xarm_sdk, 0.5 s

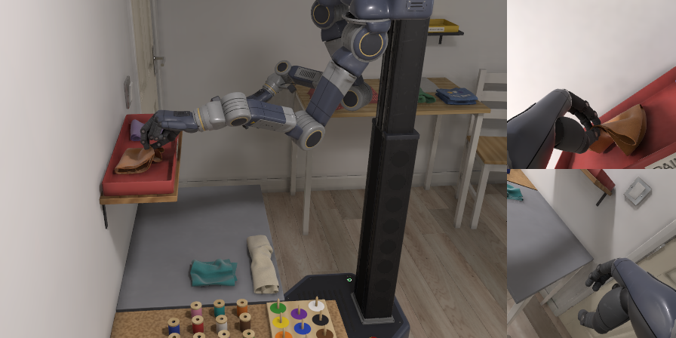R 345 -243 203, 19 8 -98, 89 41 20, 39, tips 15 20 124, 24 74 125, 6 74 125, -10 41 66, -22 39 59. L 659 367 398, 61 0 -79, -79 0 -61, 0, tips 16 -42 123, 24 -55 125, 6 -54 124, -10 -43 56, -22 -42 51. Base. Camera 515 1616 942, -8 -89 -44, -100 9 0
right.set_servo_cartesian([345.2, -242.8, 202.9, 168.3, 0.2, 114.9])
right.set_gripper_position(347)
right.move_thumb(14.7, 19.9, 124.4)
right.move_index(24.2, 74.0, 125.5)
right.move_middle(6.2, 74.2, 125.2)
right.move_ring(-9.8, 40.5, 66.2)
right.move_little(-21.6, 38.7, 59.4)
left.set_servo_cartesian([658.6, 366.7, 398.2, -142.4, 0.1, -90.0])
left.set_gripper_position(0)
left.move_thumb(15.9, -41.6, 122.9)
left.move_index(23.9, -55.3, 124.6)
left.move_middle(6.2, -53.9, 124.1)
left.move_ring(-10.0, -43.0, 55.9)
left.move_little(-21.9, -41.7, 50.6)
base.move(0.0, 0.0, 0.0)

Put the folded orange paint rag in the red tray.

right.set_servo_cartesian([345.5, -242.9, 202.7, 168.3, 0.2, 114.9])
right.set_gripper_position(349)
right.move_thumb(14.8, 20.0, 124.4)
right.move_index(24.2, 74.0, 125.4)
right.move_middle(6.1, 73.8, 125.1)
right.move_ring(-9.8, 40.6, 66.0)
right.move_little(-21.4, 38.7, 59.4)
left.set_servo_cartesian([651.6, 384.1, 385.6, -149.0, -0.1, -87.5])
left.move_thumb(16.5, -53.3, 118.5)
left.move_index(22.2, -47.7, 121.7)
left.move_middle(5.8, -48.3, 121.2)
left.move_ring(-10.2, -43.2, 55.8)
left.move_little(-21.4, -41.4, 50.9)
base.move(0.0, -0.1, 0.0)
